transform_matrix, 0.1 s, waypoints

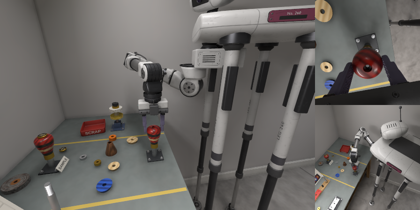R 401 250 138, 0 0 -100, -96 -28 0, 57. Base. Camera 300 753 421, 15 -93 -33, -99 -16 -2
matrix: 0.282 -0.959 -0.001 0.401 -0.959 -0.282 0.002 0.250 -0.002 0.000 -1.000 0.138; gripper: 0.057
base: 0.000 0.000 0.000

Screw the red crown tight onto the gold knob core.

matrix: -0.176 -0.984 0.001 0.401 -0.984 0.176 0.002 0.251 -0.002 0.000 -1.000 0.138; gripper: 0.046
